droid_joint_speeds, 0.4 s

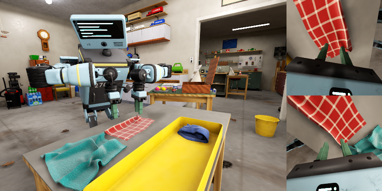R joints 118 30 -87 102 82 -89 -9, 518 -107 81, 5 2 -100, 99 -16 4, 38. L joints 120 20 -92 96 87 -87 -20, 504 46 70, -2 -2 -100, -100 10 2, 38. Torso joints 293. Base. Camera 1165 -348 302, -83 54 -18, 55 84 -2

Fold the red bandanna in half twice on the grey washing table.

[0.01, 0.12, -0.08, -0.15, 0.09, 0.03, -1.43, 0.65, -0.07, 0.19, -0.07, 0.54, -0.19, 0.02, 1.59, 0.65, 0.000, 0.000, 0.000, 0.000]
